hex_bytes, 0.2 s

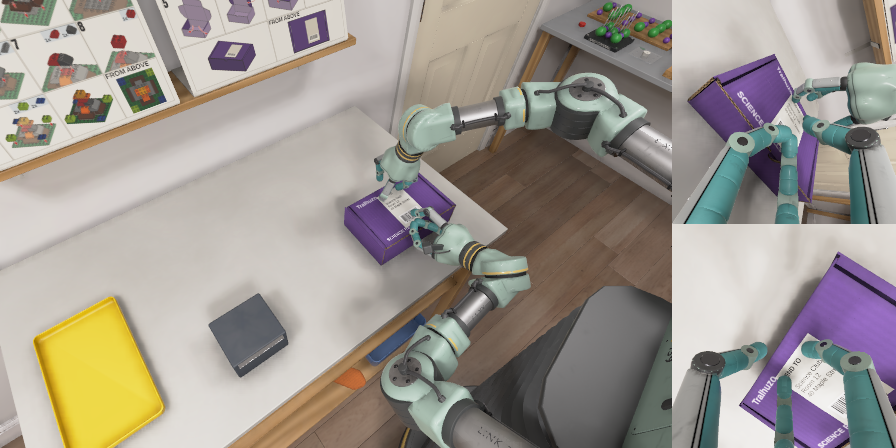R 148 729 662, -15 97 20, 58 25 -78, 44, tips 0 -30 146, 27 15 147, -26 15 147. L 206 716 529, -53 38 76, -23 -92 30, 14, tips 0 32 146, 6 4 143, -4 5 144. Base. Camera 1624, 2 80 59, 100 -2 0

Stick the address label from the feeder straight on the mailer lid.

7FF86F76C800800800A1E8008008008008008007ED7FD7FCA158BC83A8A47E3779D34800800800800800800800800800800800800
